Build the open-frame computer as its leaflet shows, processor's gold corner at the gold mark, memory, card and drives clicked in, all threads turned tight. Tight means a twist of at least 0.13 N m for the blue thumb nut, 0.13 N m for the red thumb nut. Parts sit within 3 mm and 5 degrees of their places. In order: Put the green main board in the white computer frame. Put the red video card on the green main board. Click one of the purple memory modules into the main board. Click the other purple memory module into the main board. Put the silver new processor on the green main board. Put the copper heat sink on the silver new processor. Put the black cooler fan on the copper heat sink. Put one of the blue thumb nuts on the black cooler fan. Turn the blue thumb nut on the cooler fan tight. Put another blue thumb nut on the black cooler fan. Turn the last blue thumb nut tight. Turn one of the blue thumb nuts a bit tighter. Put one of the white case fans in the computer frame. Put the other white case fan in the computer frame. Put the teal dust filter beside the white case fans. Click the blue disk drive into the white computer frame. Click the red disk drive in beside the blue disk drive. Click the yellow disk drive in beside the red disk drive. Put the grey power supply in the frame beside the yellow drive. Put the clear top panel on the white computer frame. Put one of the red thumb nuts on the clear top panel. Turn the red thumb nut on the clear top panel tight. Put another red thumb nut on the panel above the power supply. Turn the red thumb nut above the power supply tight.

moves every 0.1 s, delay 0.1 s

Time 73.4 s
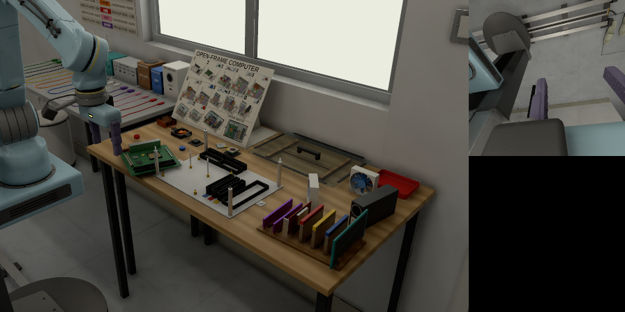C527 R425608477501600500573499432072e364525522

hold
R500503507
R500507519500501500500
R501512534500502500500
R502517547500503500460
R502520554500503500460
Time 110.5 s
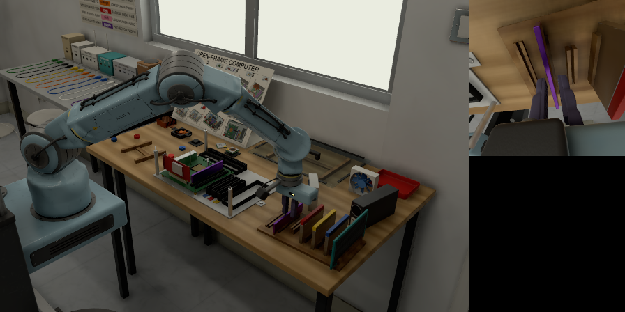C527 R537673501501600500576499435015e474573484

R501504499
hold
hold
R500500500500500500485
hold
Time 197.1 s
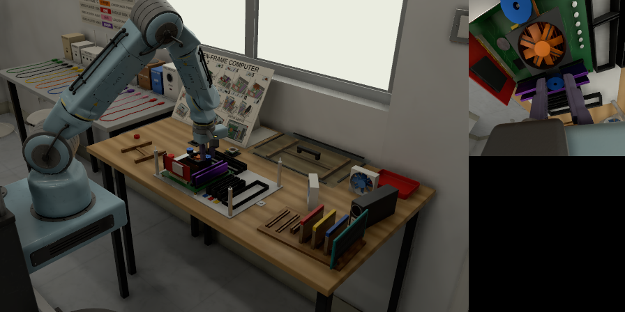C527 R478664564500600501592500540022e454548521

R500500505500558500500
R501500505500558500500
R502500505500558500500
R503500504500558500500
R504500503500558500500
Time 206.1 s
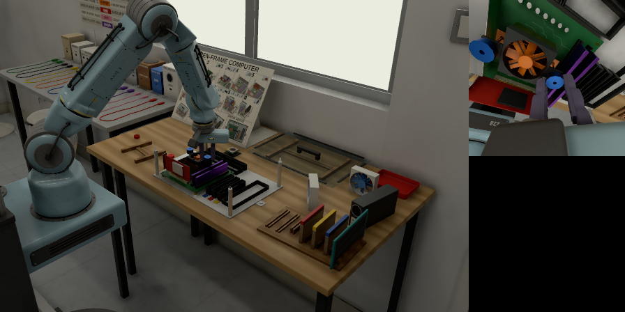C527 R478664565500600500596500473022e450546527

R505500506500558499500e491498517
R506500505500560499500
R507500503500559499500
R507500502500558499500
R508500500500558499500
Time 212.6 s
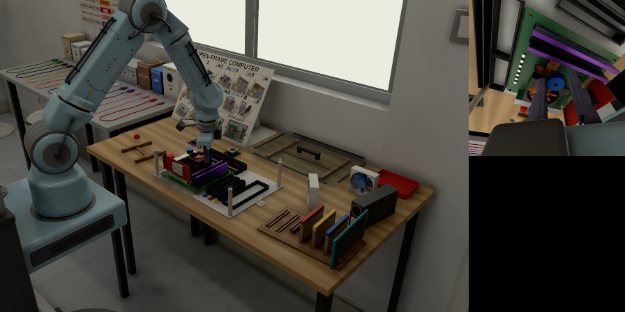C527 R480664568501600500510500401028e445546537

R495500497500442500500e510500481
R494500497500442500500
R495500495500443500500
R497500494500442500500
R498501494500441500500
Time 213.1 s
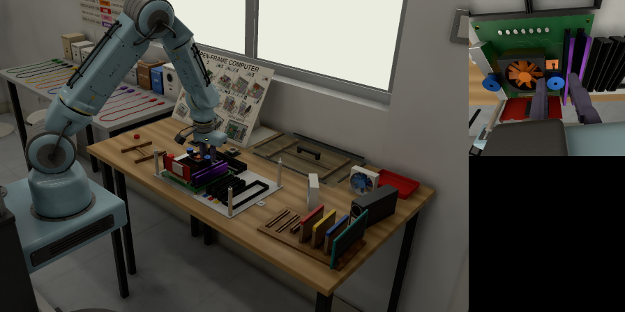C527 R478664566501600501593500464028e451547527

R499501493500442500500
R501500494500443500500
R502500494500445500500
R503500495500451500500
R503500496500457500500e510507484
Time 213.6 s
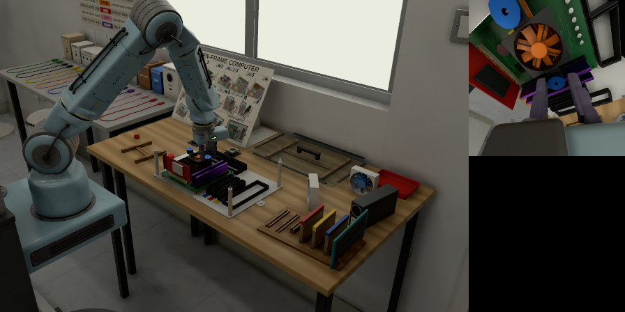C527 R478665563500600501578500562028e457549517

R503500499500469500500e508506488
R503500500500483500490
R501500502500511500500
R498500503500538500500
R497500504500551500500
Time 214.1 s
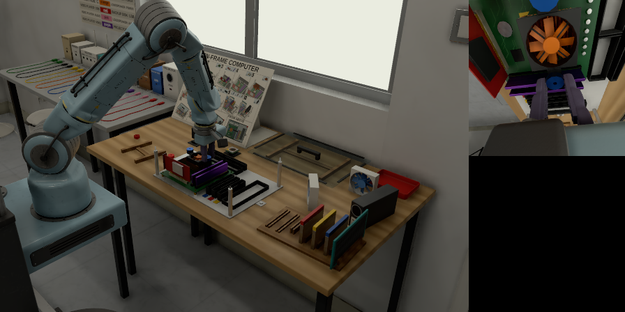C527 R479664563500600501576499565022e457550516

R498500505500555500500
R499500506500556500495
R500500506500558500500
R502500506500558500500
R503500506500559500500e491497518
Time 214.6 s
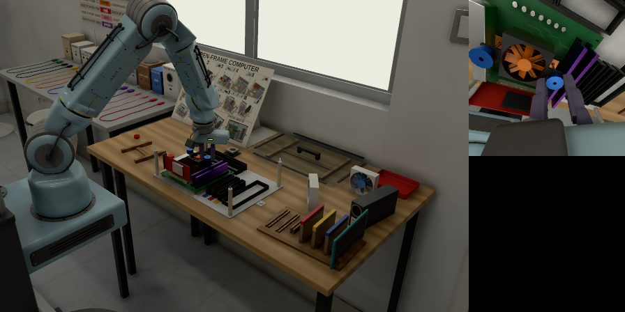C527 R478665566500600501594500465022e451547527

R505500505500558500500e492498517
R506500504500559500500e491499518
R507500503500559500500
R507500502500559500500
R508500500500558500500
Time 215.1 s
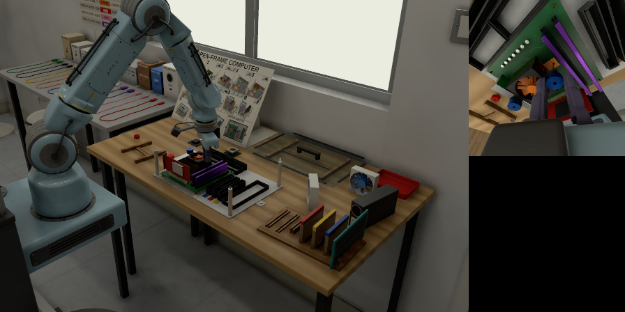C527 R480665568500600501511501401022e445546536

R508500498500558500500
R507500497500559500500
R507500496499558500500
R506500495499554500500
R504500494500546499500
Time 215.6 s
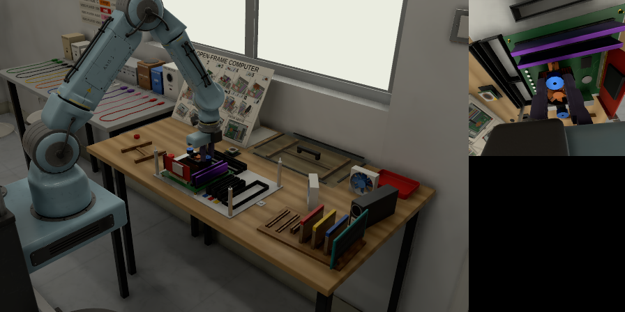C527 R482665567500600501418501443022e440546545

R503500495500536499500e495501507
R502500495499524500510
R502500498499497500506
R500500503500466500500
R499500505500447500500
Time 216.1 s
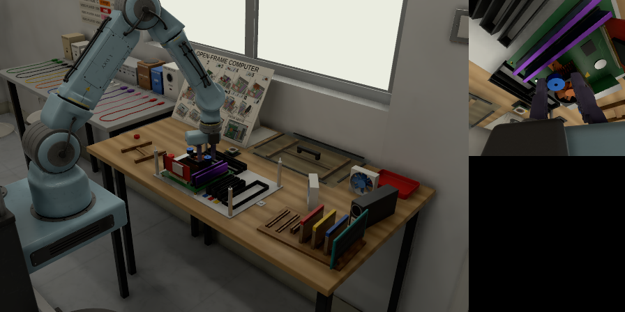C527 R483665566501600500411501454028e440547546

R497500504500442500500
R495500504500441500500
R494500503500442500500
R493500501500441500500
R493500499500442499500
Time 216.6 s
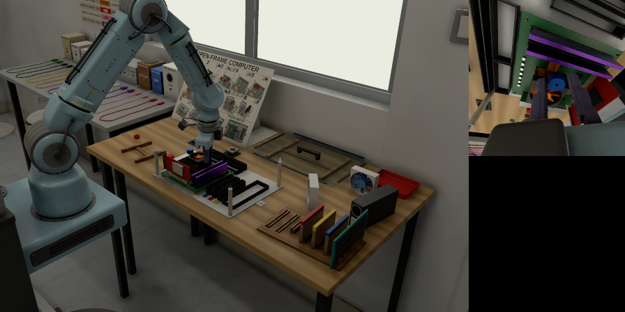C527 R481665568500600501501501400028e445546537

R494500498500442499500e510500481
R494500497500442500500
R495500495500442500500
R496500495499441500500
R497500494499442500500
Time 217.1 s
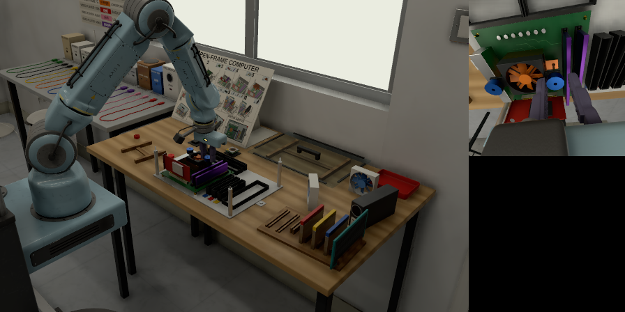C527 R478664566501600501590500456028e450547527

R499501493500442500500
R500500493500442500500
R502500494500444500500
R502500495500448500500e513508479
R503501496500454500500
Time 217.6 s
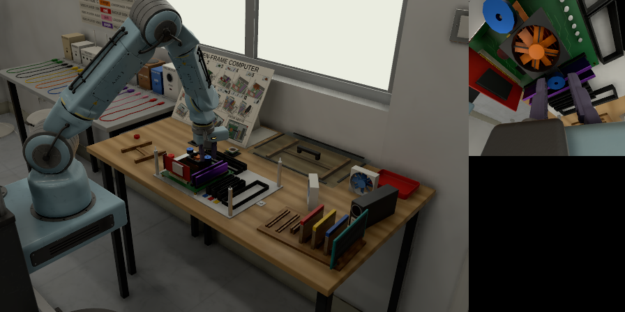C527 R478665563500600501582499557028e457549517

R503500498500464500500
R503500500500476500500
R503500500500487500500
hold
hold
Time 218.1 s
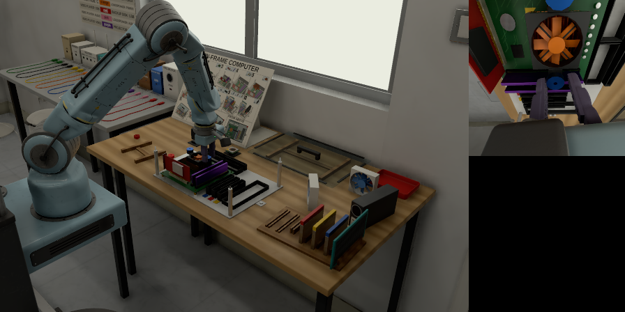C527 R479665562501600501553499585028e459552513

R500500501500500500500
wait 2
R498500502500523500490
R497500503500545500500
R496500505501555500500
R498500506501556500500
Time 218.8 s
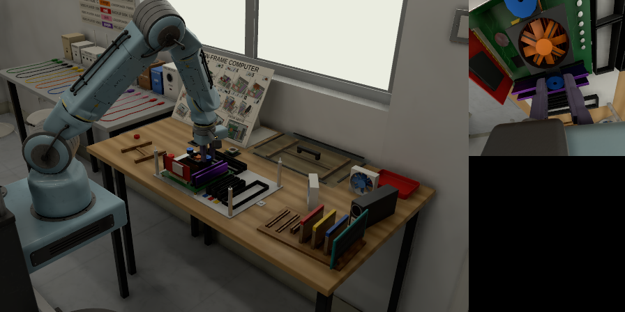C527 R478665563500600501589499546022e456549518

R499500506500557500500
R501500506500557500495
R502500506500557500500
R503500506500558500500
R505500505500558500500e491498517
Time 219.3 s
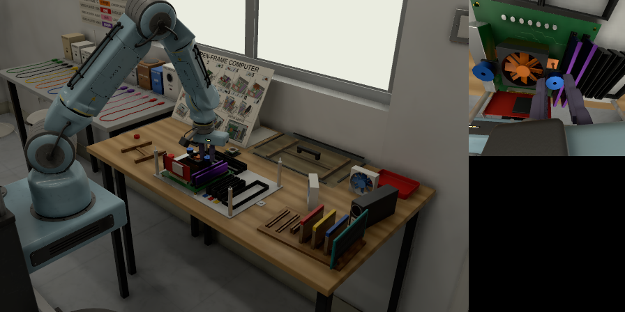C527 R478665566500600501583500445022e450547529

R506500504500558500500e492499516
R507500503500557499500e491499516
R508500502500557499500e491499517
R508499500500557500500
R508499499500558500500
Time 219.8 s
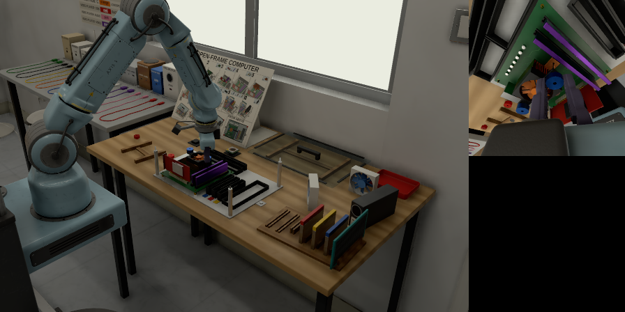C527 R480665568500600501492501400022e445546537

R508499497500558499500
R508499496500558499500
R507499494500557500500
R505499493499555500500
R504499494499544500500
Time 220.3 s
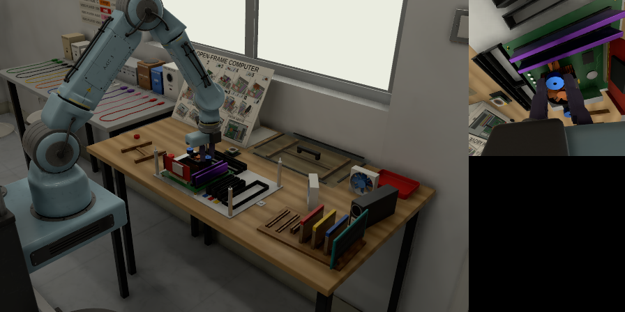C527 R483665567500600501409501458022e440547546

R502499495499529500500
R501499496500522500500
R501499496500520500500
R501499496500520500500
R501499497499519500500
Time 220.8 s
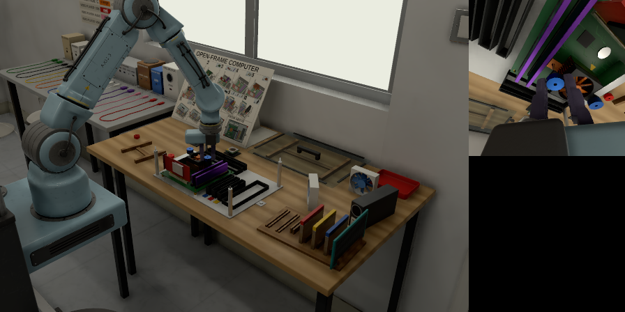C527 R483665565501600501400501501022e437547550

R501499498499517500500
R501500498500515499500e498500501
R501500498500514499500
R500500498500514500500
R500500498500514500500
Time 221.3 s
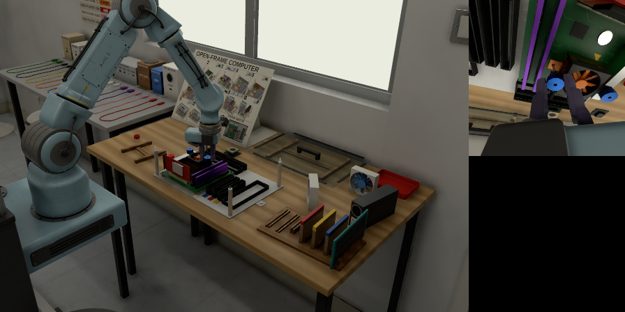C527 R483665564501600500404501528022e436548552

R501499498500514500500
R501499498500514500500
R501499499500511500510
R502500501500488499506
R504500503500462499500
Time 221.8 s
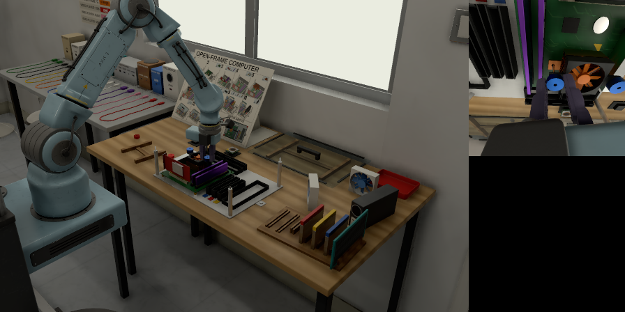C527 R483665564501600500407501538028e435548553

R503500503500461500500
R501499503500473500500
R499500503500480500500
R499500502500481500500
R500500502500481500500
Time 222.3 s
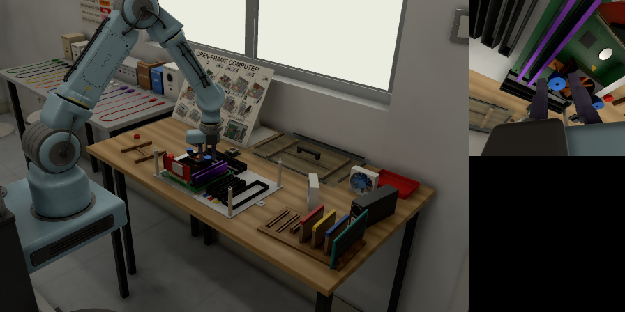C527 R484665565501600500401501484028e438547549

R500500502500480500500
R499500503500468500500
R497500505500453500500
R495500504500445500500e511499483
R495500504499443500500e511499482
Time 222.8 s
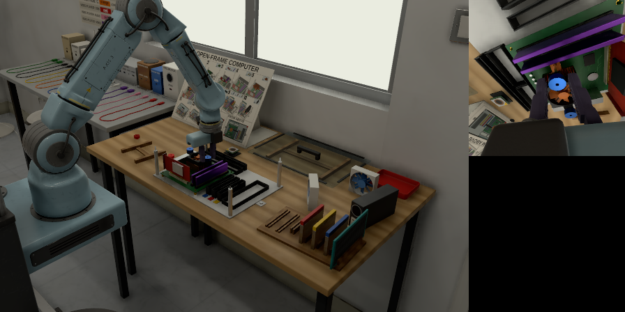C527 R483665567501600501436501423028e442546543

R495500503499444500500e510499484
R494500502500444500500
R493500499500443500500
R494500498500444500500
R494500498500444500500
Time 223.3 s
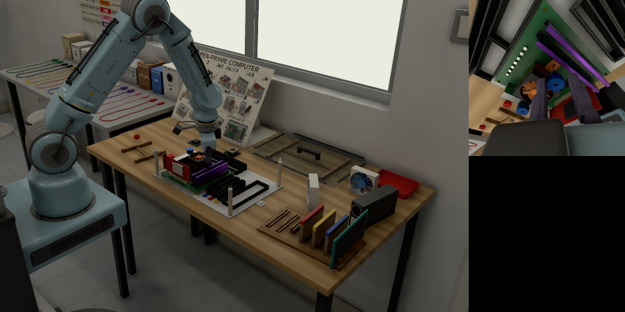C527 R479665568501600501536500407028e447546534

R495500496500444500500
R495500495500444500500
R497501494500444500500
R498501494500444500500
R499500494500443500500
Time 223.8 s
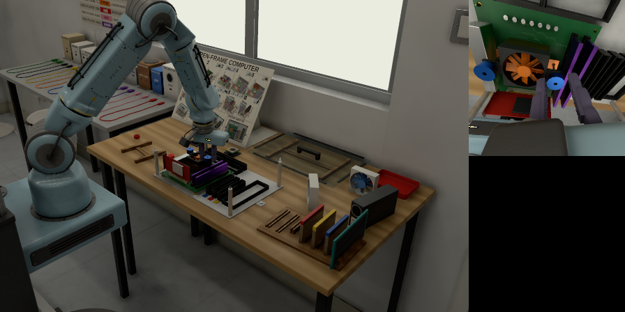C527 R477665565500600501599500487028e452547524

R501499494500444500500
R502500494500444500500e513507478
R503501495500450500500e512508481
R503500496500458500500e509507485
R503500499500470500500e506505490
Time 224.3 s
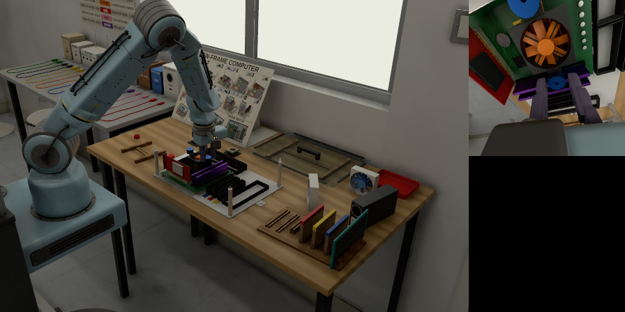C527 R478665562500600501568500574028e458551514

R503500501500481500500
R502500501500491500500
hold
hold
R500500500500500500500
R500500500500502500490
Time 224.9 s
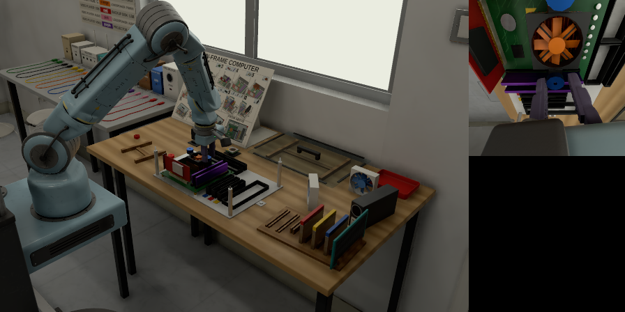C527 R479665563500600501553500585028e459552513

R499500502500520500500
R497500503500542500500
R497500505500553500500
R498500506500555500500
R499500505500544499494
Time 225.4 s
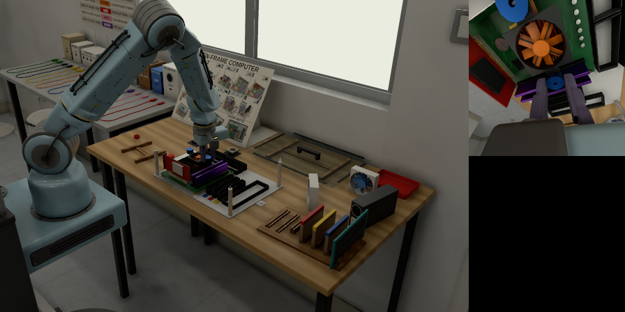C527 R478665564500600500592500538022e455549520

R500500500500498500500
hold
hold
hold
hold
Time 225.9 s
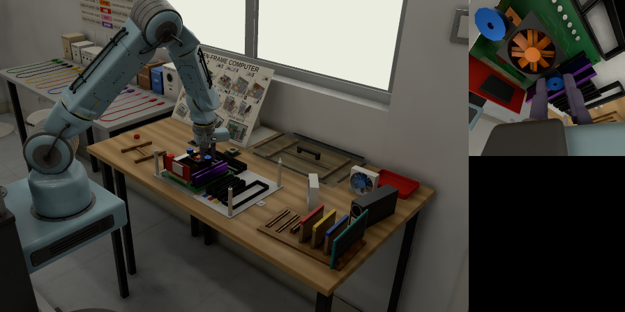C527 R478665564500600501595500531022e455549520

R500499500500503500490
R500499501500506499500
R500499502500507499500
R500499501500507500500
R500499501500506500500
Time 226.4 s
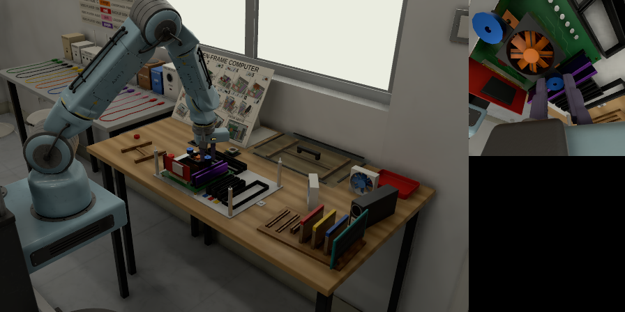C527 R478665564500600501597500524021e455548521

R500499501500504500500
R500499501500503500500
hold
hold
hold
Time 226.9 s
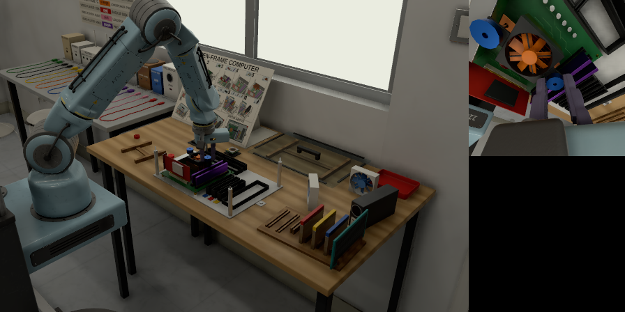C527 R478665564500600500598500519021e454548521

R500499501500504500500
R500499502500508500500
R500499502500510500500
R500499502500510500500
R500499501500508499500
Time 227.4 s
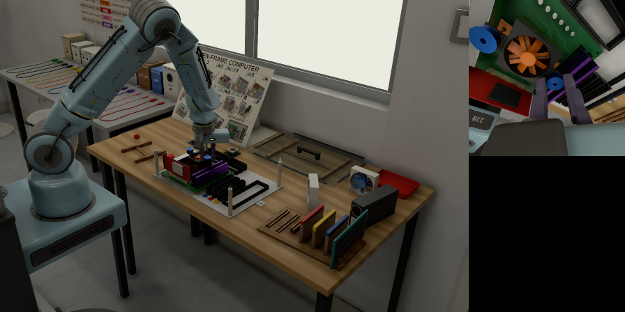C527 R478665565500600500600500509021e454548523

R500499501500506499500
hold
R500499501500502500500
hold
hold
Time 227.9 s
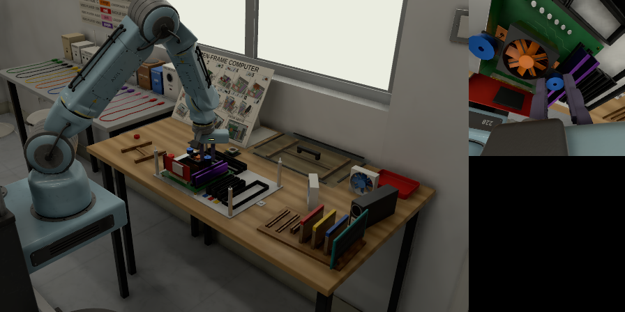C527 R478665565500600500600500502021e453548523

R500500500500500500500
hold
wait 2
R500500500500500500510
R500500500500500500506
hold
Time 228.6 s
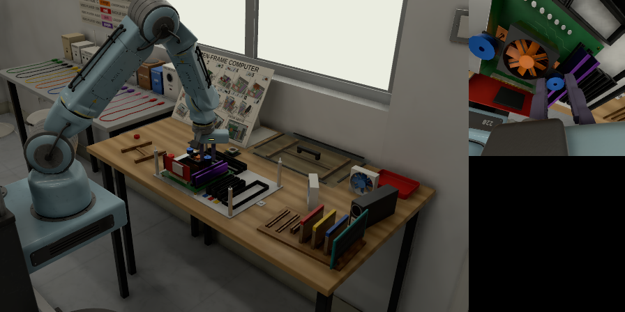C527 R478665565500600501600500503028e453548523

hold
R500500500
R499499500
R499495501
R499487501
R495482505
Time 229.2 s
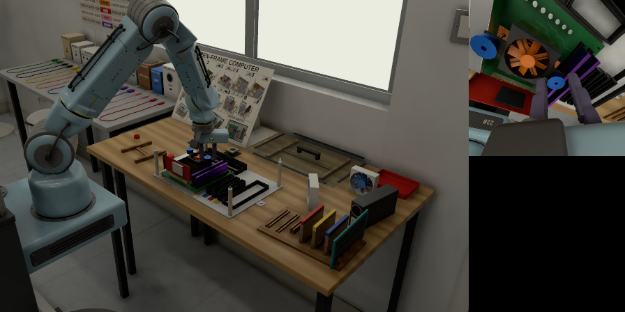C527 R477663565500600500600500502028e452546522

R483481515
R472485526500501500503
R466495532
R469507529
R481516517
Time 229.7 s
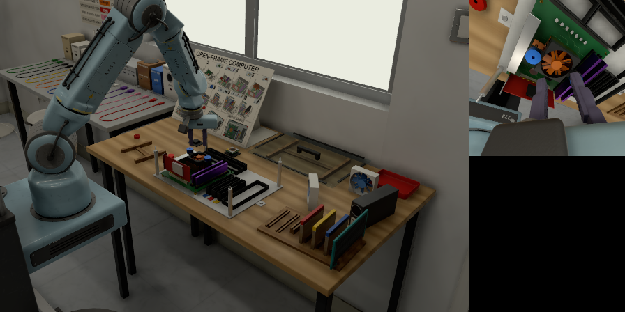C527 R465657576500600501600500502031e444543530

R493519507
R499514501
R500507500
R500502500
hold
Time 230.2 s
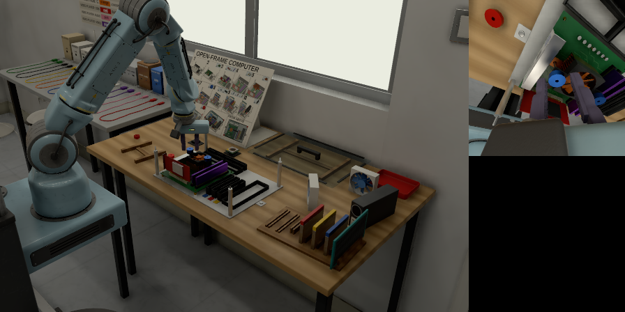C527 R462664579500600501600500502031e446546535

hold
R502502500
R503503500500499500487
R502502500
R501501500
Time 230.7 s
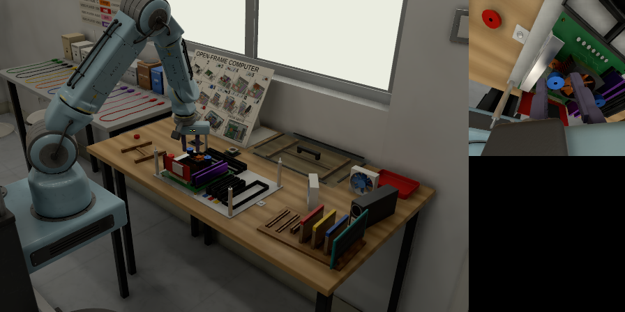C527 R462664580500600501600500502027e446546535

hold
hold
R501501500500500500494
hold
hold
